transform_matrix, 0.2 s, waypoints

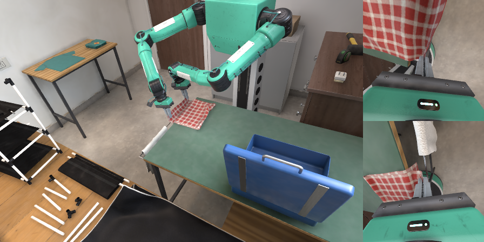R 560 -136 764, -5 26 -96, 21 -94 -27, 2. L 358 -181 768, -6 26 -96, 21 -94 -27, 2. Base. Camera 1196 707 1610, -50 -58 -65, -69 72 -11
right matrix: 0.977 0.205 -0.055 0.560 0.212 -0.941 0.263 -0.136 0.002 -0.268 -0.963 0.764; gripper: 0.002
left matrix: 0.977 0.207 -0.060 0.358 0.215 -0.941 0.263 -0.181 -0.002 -0.269 -0.963 0.768; gripper: 0.002
base: 0.000 0.000 0.000

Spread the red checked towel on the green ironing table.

right matrix: 0.977 0.206 -0.045 0.559 0.211 -0.953 0.218 -0.129 0.002 -0.223 -0.975 0.793; gripper: 0.000
left matrix: 0.976 0.211 -0.047 0.356 0.216 -0.953 0.213 -0.173 0.000 -0.218 -0.976 0.796; gripper: 0.000
